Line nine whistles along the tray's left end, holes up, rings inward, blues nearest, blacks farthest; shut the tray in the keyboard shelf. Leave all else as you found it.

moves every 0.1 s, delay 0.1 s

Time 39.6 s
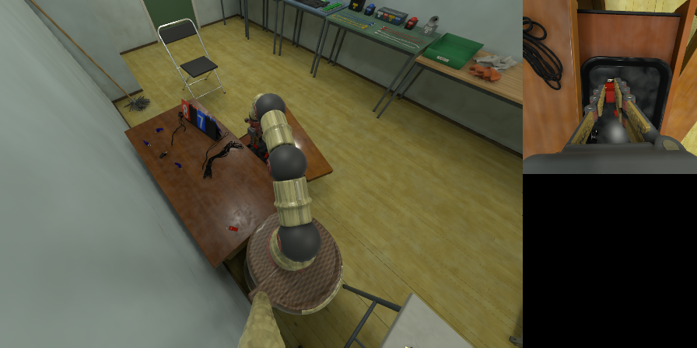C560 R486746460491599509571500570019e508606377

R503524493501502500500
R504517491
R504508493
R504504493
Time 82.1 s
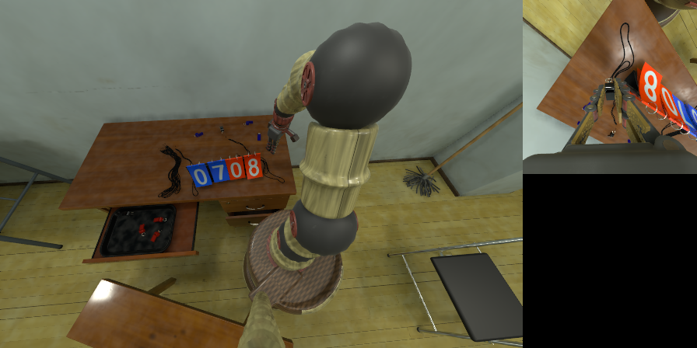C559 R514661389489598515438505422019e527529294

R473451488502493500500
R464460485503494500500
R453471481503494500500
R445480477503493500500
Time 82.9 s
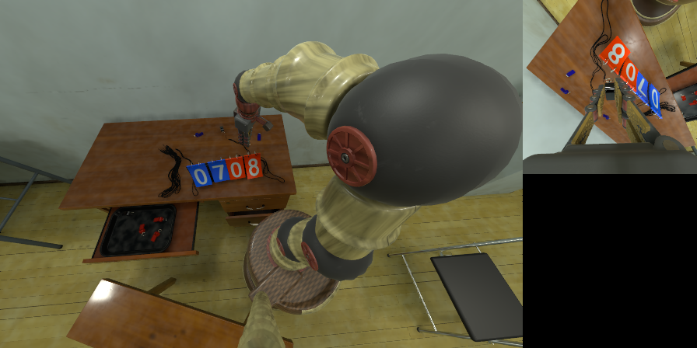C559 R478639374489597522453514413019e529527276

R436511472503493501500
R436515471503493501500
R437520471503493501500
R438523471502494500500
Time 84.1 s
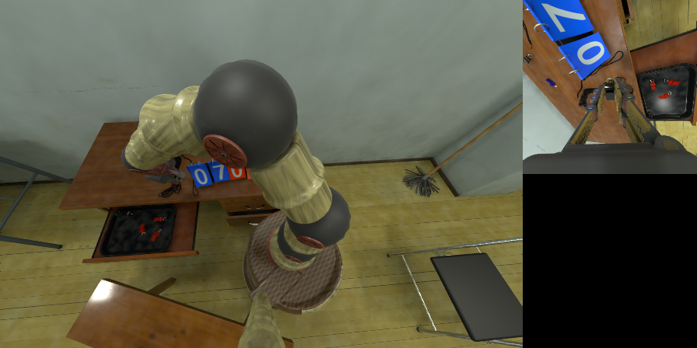C559 R403663340486594532478528407019e490537290

R439524471503494499500
R439524472503493499500
R439524472503493500500
R439524472504493500500
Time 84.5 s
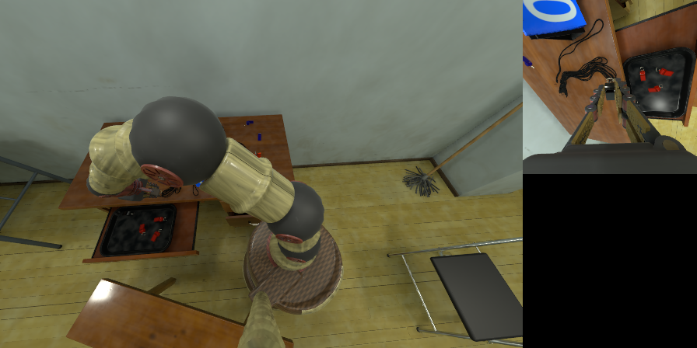C559 R382672330486593534485532407019e475545289

R439524471504494500500
R439525472504494499500
R443530475503494499500
R447536479503493499500
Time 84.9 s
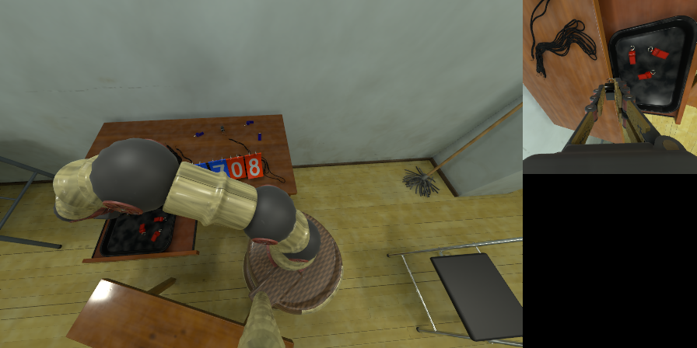C559 R355683317485591539495538408019e450564283

R454544485504493500500
R460551490504493500500
R466557494503494500500
R471556497503494500500
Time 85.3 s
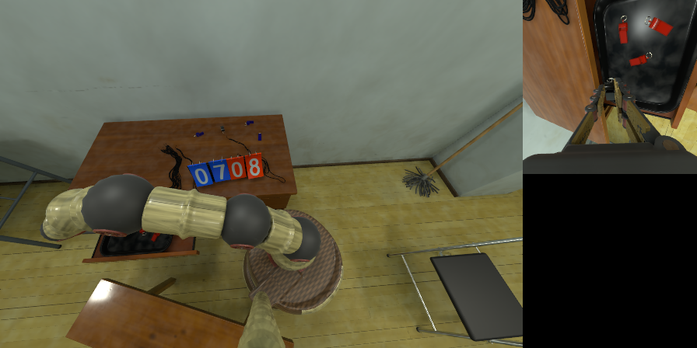C559 R338699312484590541502542409019e438579280

R480545499503495500500
R488530500502496500500
R495512500
hold
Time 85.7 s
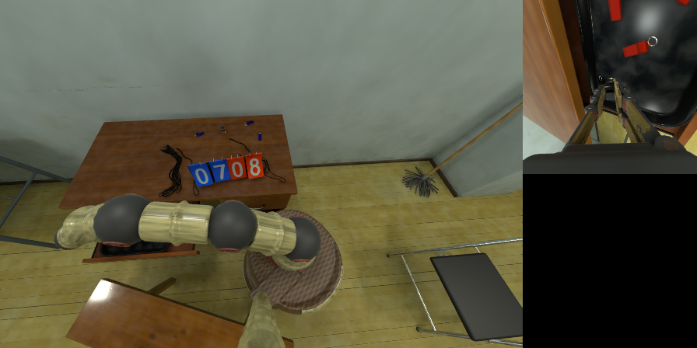C559 R329718311482588544509546411019e429597279

R501499500
hold
hold
hold
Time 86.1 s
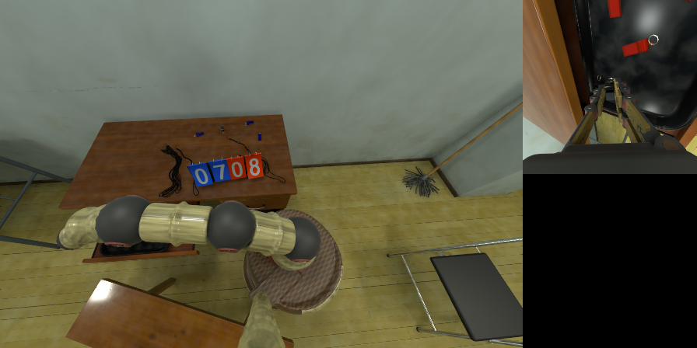C559 R328718311482588543509545411019e429598279

R502498500
R503498501
hold
R502498501
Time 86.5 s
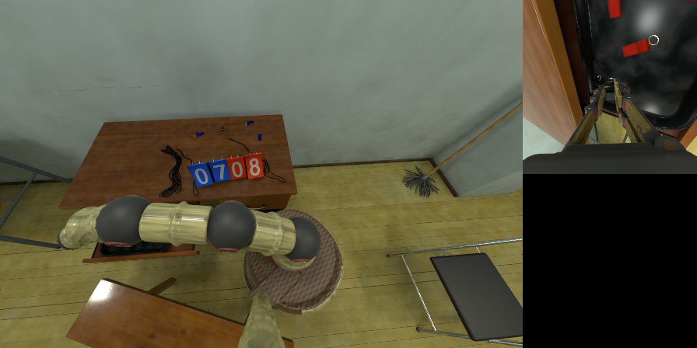C559 R329719311482588543509545411019e429598279

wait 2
R501499501
R500502502
R498506504
R496510506
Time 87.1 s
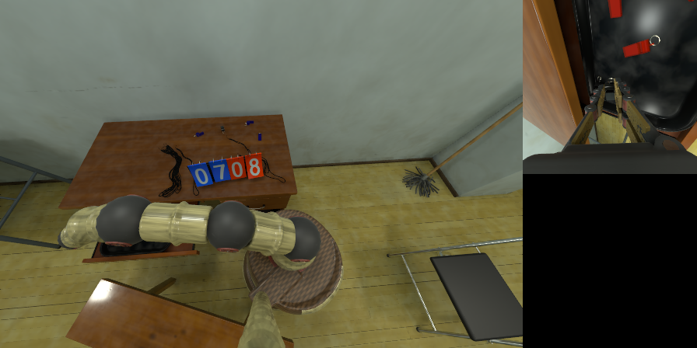C559 R328720312482588543509545411019e428599280

R494510507
R494510507
R494506505
R495503503
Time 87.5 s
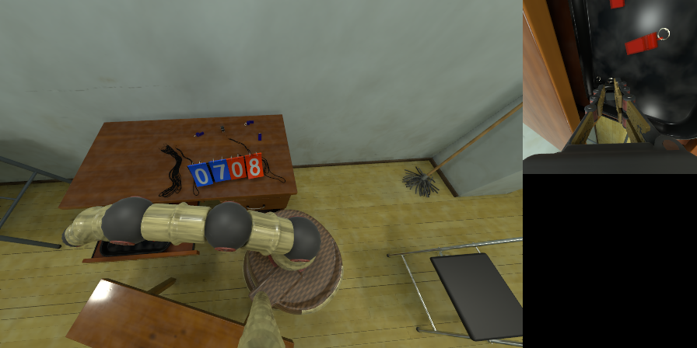C559 R326724315482588543509545411019e426605281

R496499502
R498498501
hold
R500497500500501500512
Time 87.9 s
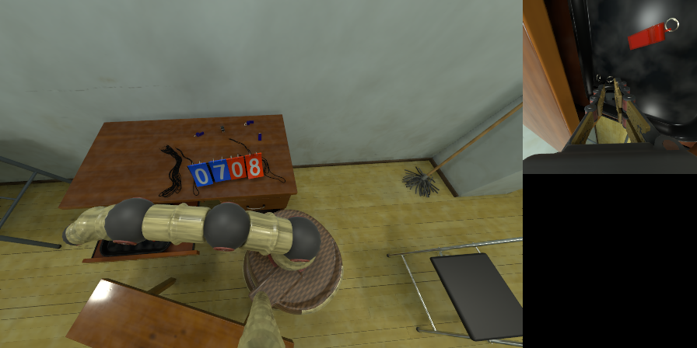C559 R324725316482588543509545411019e425607282

R501497501
R501497501
R501497501
hold
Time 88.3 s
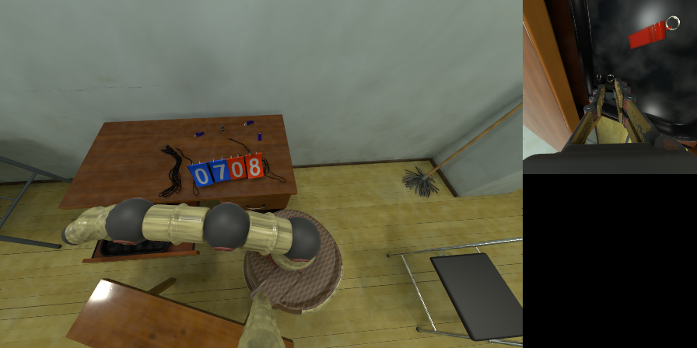C559 R324725316483588543508545411028e425607282

hold
R502498500
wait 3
R501496503
R501495507
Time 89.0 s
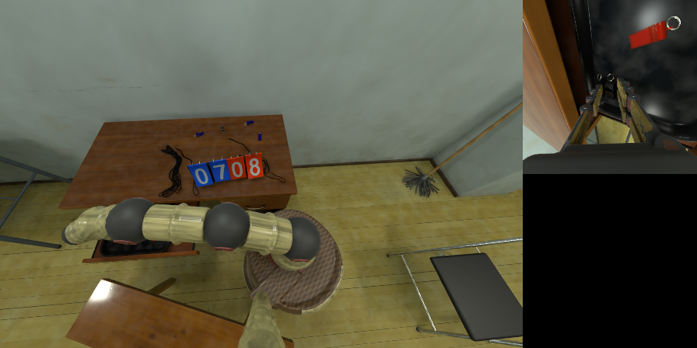C559 R324725316482588543508545411031e425607282

R501495510
R501496509
R502494503
R503488496
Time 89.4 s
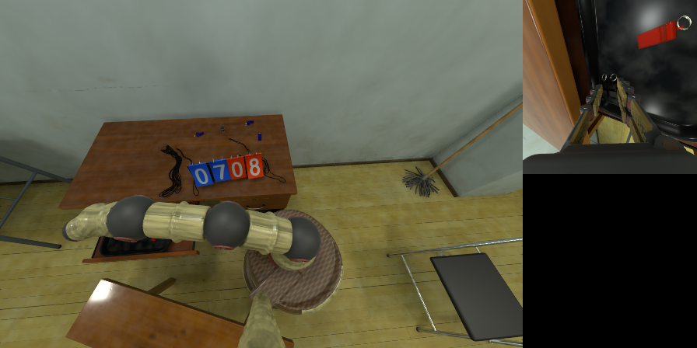C559 R323724319482588543508545411031e426607284

R508475488500501501500
R513461483499502502510
R521447485497506502500
R529440493495510502500
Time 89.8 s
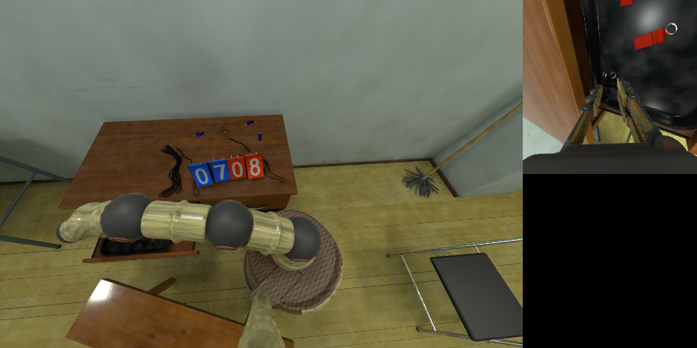C559 R327714315481588543506545411032e431593281

R535444505493512503500
R539454516493513503500
R543470531493513502500
R545482543493513502500
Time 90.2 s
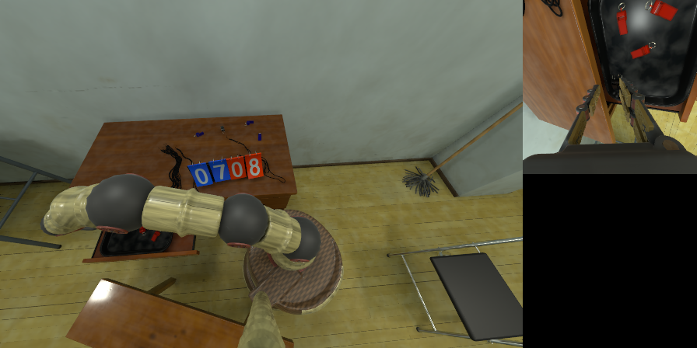C559 R340694318483591538489537408042e442573285

R548491551493513502500
R548493554493513502500
R549493554494513502500
R549494554494513502500
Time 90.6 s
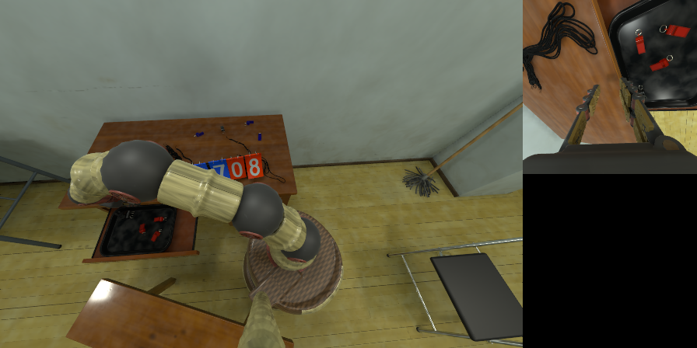C559 R358690338486594531472527408042e453564297

R548494554494513501500
R548494554494513501500
R548495554494513501500
R548495554495513501500
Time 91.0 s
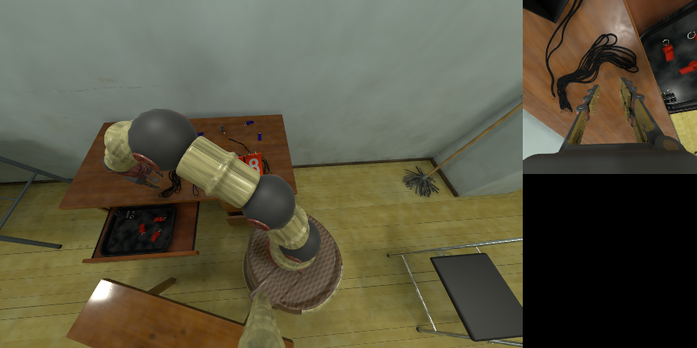C559 R377689359489596525455518412041e463559309

R547494554495514501500
R548495554495514500500
R548495554495513500500
R548495554495513500500
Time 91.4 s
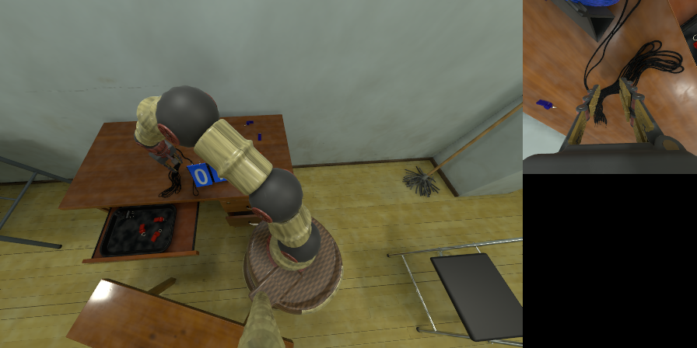C559 R393688379491598520441511420042e469558317

R548494554495513500500
R548494554495514500500
R548494554496514500500
R548495554496513499500
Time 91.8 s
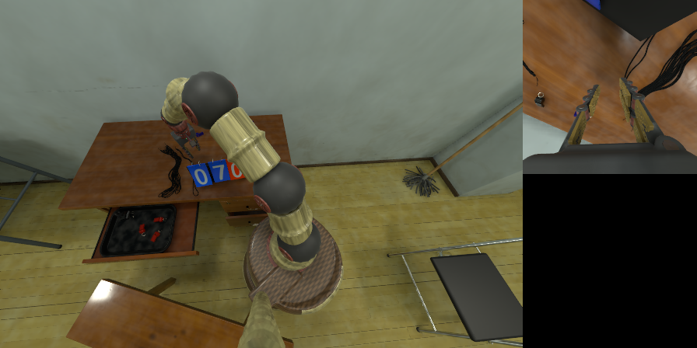C560 R414686403494599513426504433042e479559332

R547495554496513499500
R546496555496513499500
R540498556496514499500
R530501559496513498500
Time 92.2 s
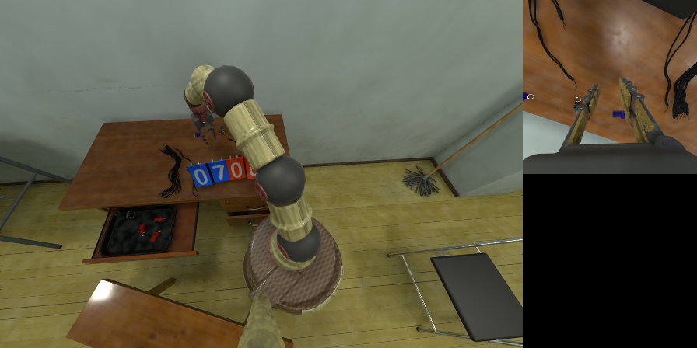C560 R432685425497600507415501448041e486565346

R516505560496513498500
R504509559497512498500
R498508546498509499500
R497505531499506499500
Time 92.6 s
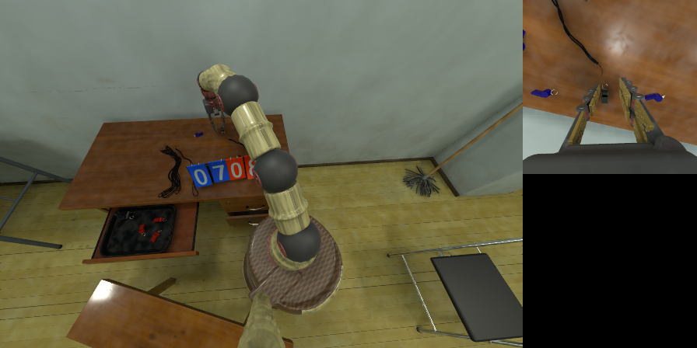C560 R438687449500600501407500463042e484585362

R498500514
R499498504501501500500
hold
hold
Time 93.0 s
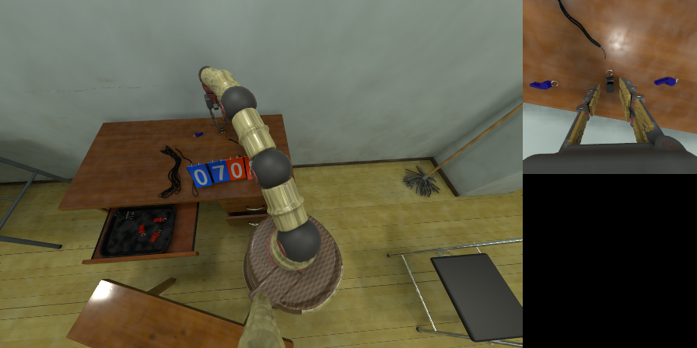C560 R437689455500600499406500467042e484590365

hold
hold
hold
R499498498
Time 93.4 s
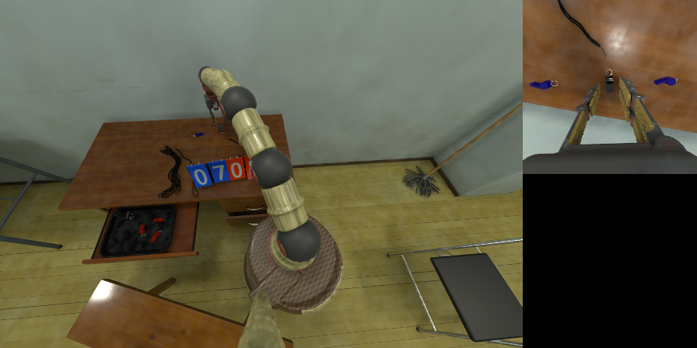C560 R437689455500600500406500467042e484590365

hold
hold
hold
R501506498500500500492
R501514497
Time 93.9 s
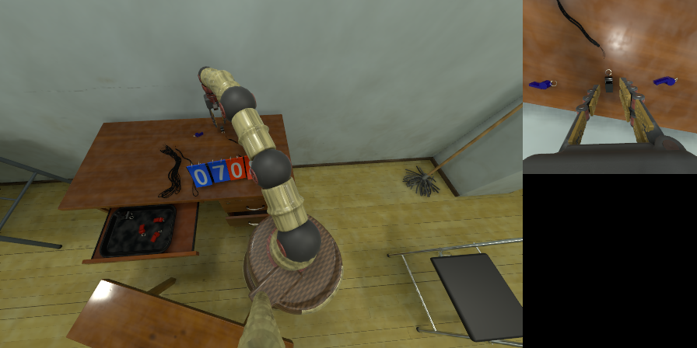C560 R437689455500600500406500467042e483590365

R502522497
R501523498
R501519498
R501512498501501501481
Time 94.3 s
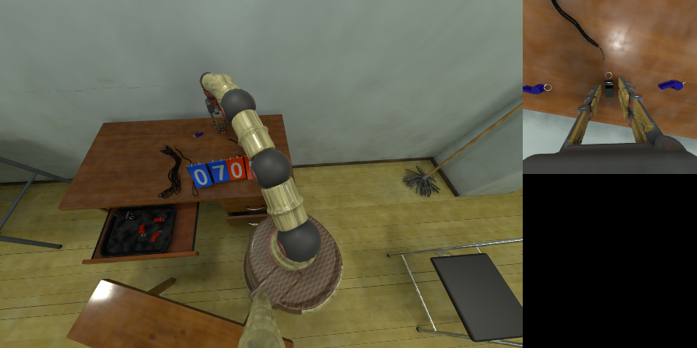C560 R437698454500600499406500467033e483594366

R500504499
R501501499
hold
hold
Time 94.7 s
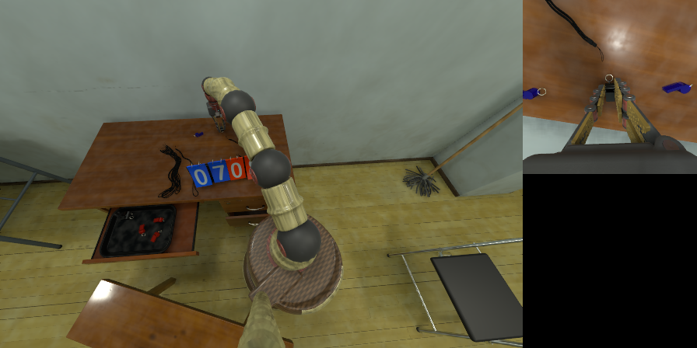C560 R437700454500600500405500468020e483594366

R501494499
R500489497500499500500
R495481492500498500500
R489479483500496500500
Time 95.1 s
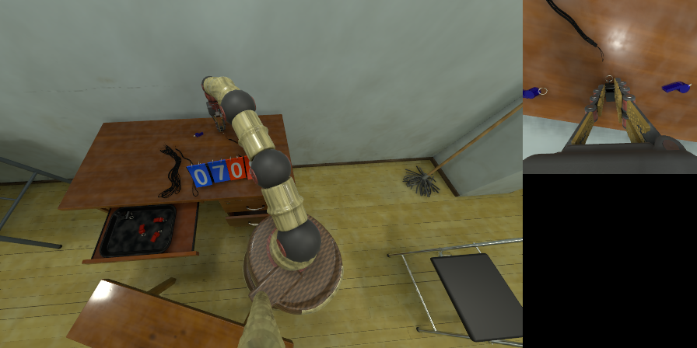C560 R437698454500600500406500467019e483592365

R477483467501493499500
R468491452502489499500
R461496444502487499500
R460496443502487500500
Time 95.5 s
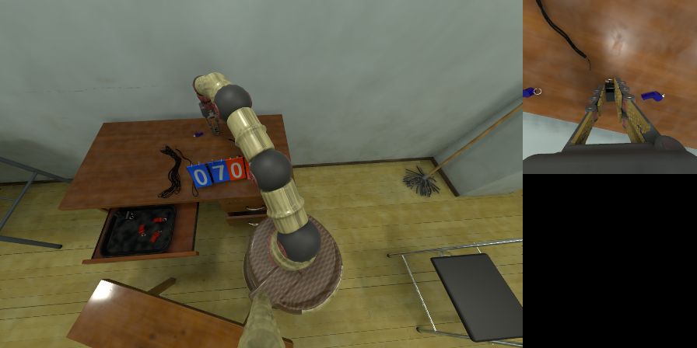C560 R427693440500600502410501456019e478581354

R461497443501487500500
R461498443501487500500
R461497444501487500500
R461497444501487500500
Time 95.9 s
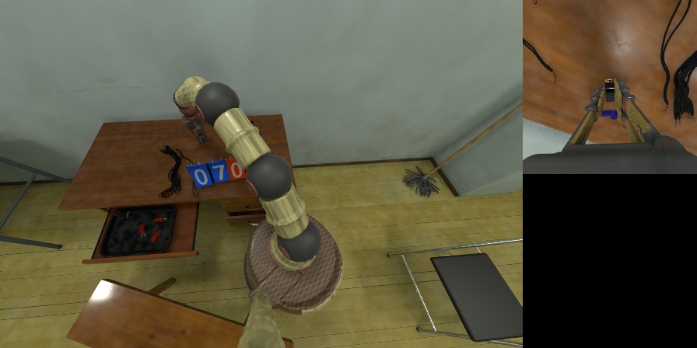C560 R411693418500600505419503441019e471573342

R461497444501487500500
R461497444501487500500
R461497444502487500500
R462497445502487500500
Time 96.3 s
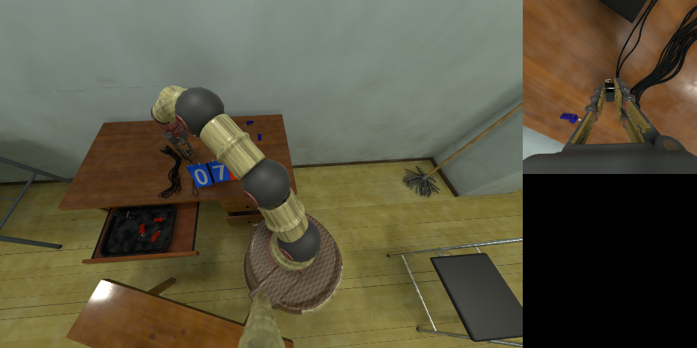C560 R395692395500600508432505427019e464569329

R462498444501487500500
R462497444501487499500
R461497444501487499500
R461497445502487499500
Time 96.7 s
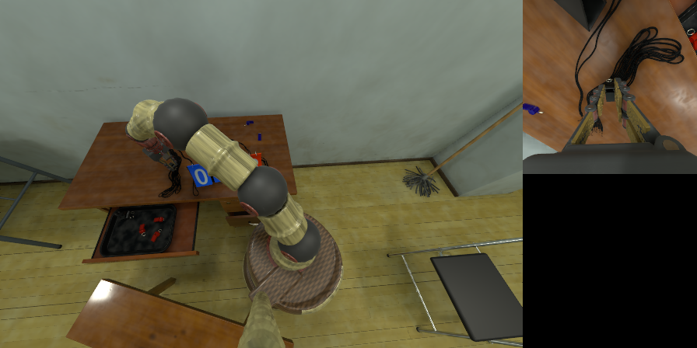C559 R379692373500599511446509416019e456569318

R462498445502487500500
R462497444502487500500
R461497444501487499500
R461497444501487499500
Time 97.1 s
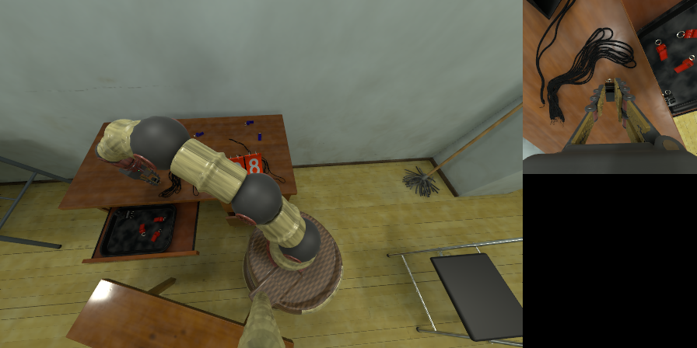C559 R363691350499599514462512408019e449571306

R461498445502487499500
R462498446502487499500
R464504448504487498500
R466513452506487499500
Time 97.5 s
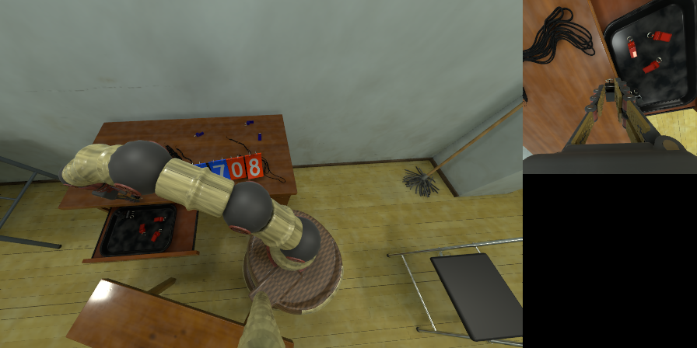C559 R347691328499599516480516403019e440578295

R469526459510487499500
R473536466512487499500
R477545473515488499500
R480548478516489499500
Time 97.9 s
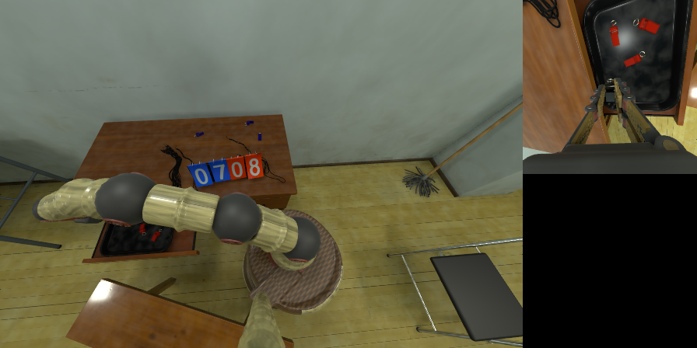C559 R335703313498595530498530405019e430593283

R486539484513492499500
R491525490509494500500
R497509497
R501501500
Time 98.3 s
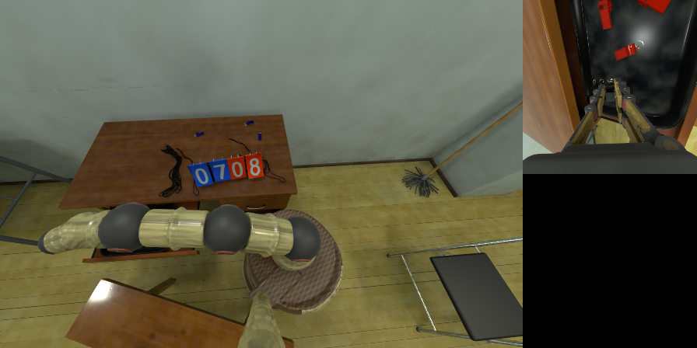C559 R330718307496589545508545411019e426606277

R502497501500500500500
R501498500
hold
hold
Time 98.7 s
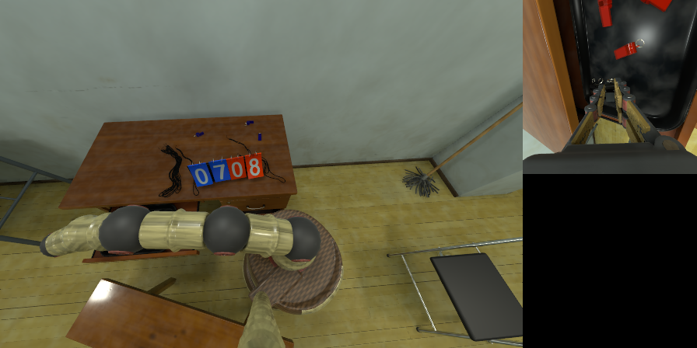C559 R329718307496589545508545411019e425606276

hold
Re495502501
R503497501
R504497501
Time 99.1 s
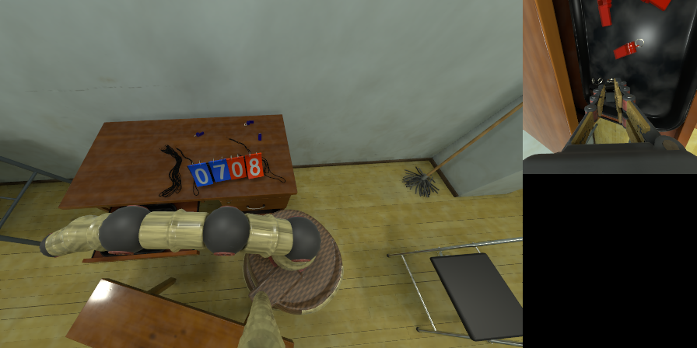C559 R329718307496589545508545411019e425605276

hold
hold
hold
R500499501
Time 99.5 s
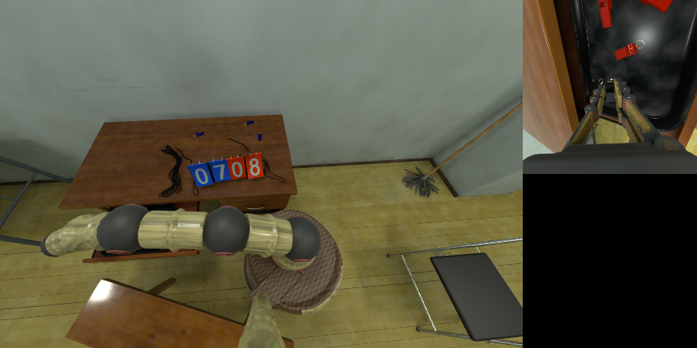C559 R330718307496589545508545411019e425605276

R499502502
R497506504
R495510505
R494511505
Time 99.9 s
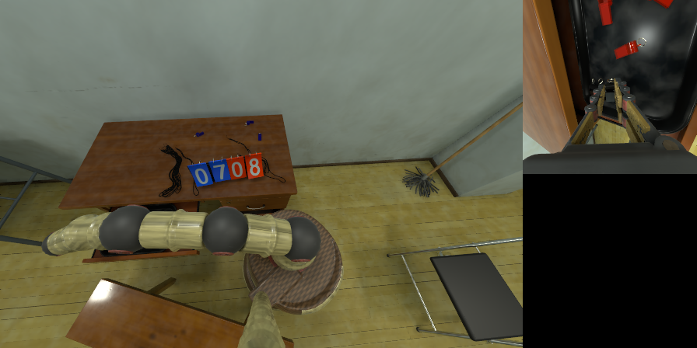C559 R328720308496589545508545411019e425607277

R493510505
R493506504
R494502503
R496499502
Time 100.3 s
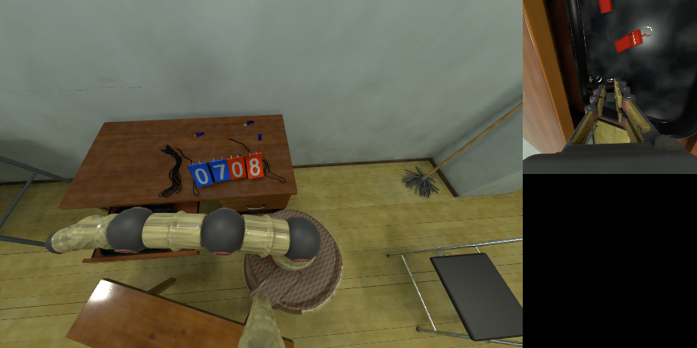C559 R325725310496589545508545411019e423614278

R498498501
hold
R501498500500500500512
R501497501
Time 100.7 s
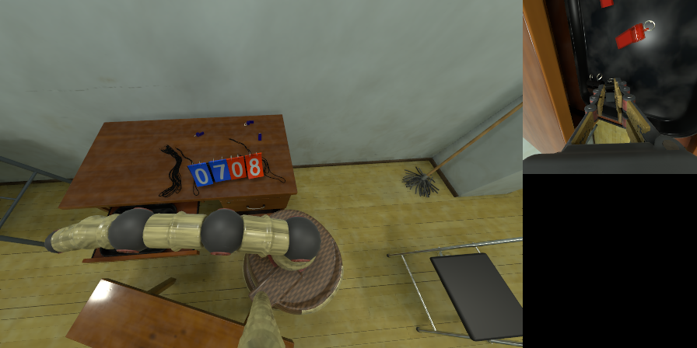C559 R324725310496589545508545411019e422616278

R501497502
hold
hold
hold
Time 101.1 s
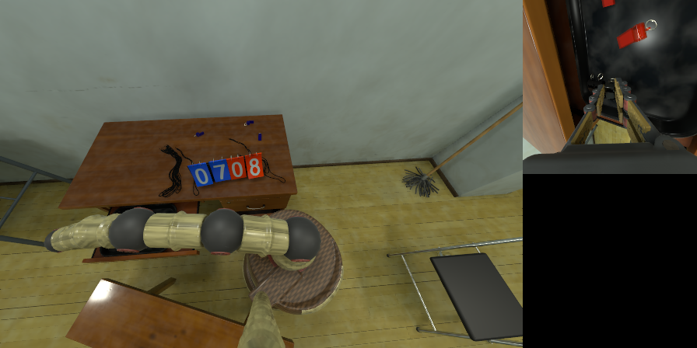C559 R324725311496589545508545411029e422617279

hold
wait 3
R502496503
R502495507
R501496510
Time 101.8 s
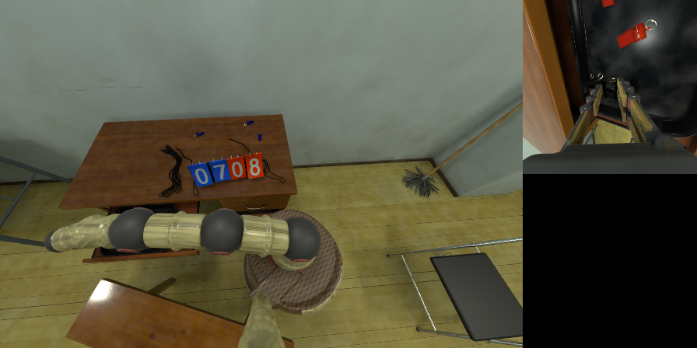C559 R324724311496589545508545411032e422616279

R501497509
R502494504
R502488497
R504480488500502501500
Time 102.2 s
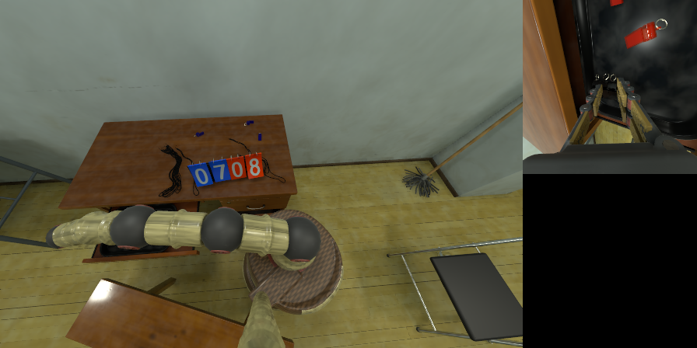C559 R324724314496589545508545411031e422616280

R508476482498506503510
R516479483493517507500
R524487487487529511500
R529493492484537512500
